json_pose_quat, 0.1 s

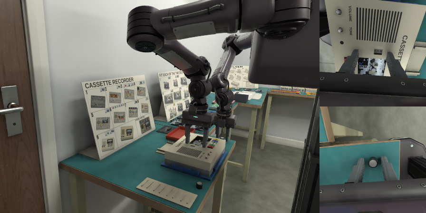R 250 -247 797, -1 -17 -98, -100 1 1, 34. L 296 19 860, 0 0 -100, 100 0 0, 57. Base. Camera 63 758 1183, 46 -86 -24, -88 -48 3
{"right": {"position": [0.250, -0.247, 0.797], "rotation": [0.063, 0.702, -0.707, 0.059], "gripper": 0.034}, "left": {"position": [0.296, 0.019, 0.860], "rotation": [0.001, -0.709, -0.705, -0.001], "gripper": 0.057}, "base": [0.000, 0.000, 0.000]}

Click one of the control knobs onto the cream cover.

{"right": {"position": [0.250, -0.246, 0.797]}}
